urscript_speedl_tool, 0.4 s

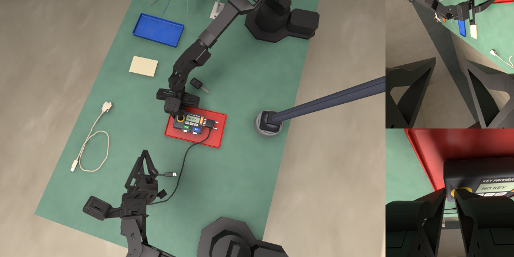R -65 866 257, -13 83 -54, 97 0 -23, 10. L -127 580 69, -8 27 96, -43 86 -28, 44. Camera 903, 0 97 24, 100 0 0

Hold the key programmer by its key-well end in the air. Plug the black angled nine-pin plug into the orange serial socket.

speedl(in_tool([0.002, 0.000, 0.001, 0.00, 0.00, 0.01]), a=5) # right
rq_move(153) # right
speedl(in_tool([0.000, -0.001, 0.000, 0.00, 0.00, 0.00]), a=5) # left
rq_move(85) # left
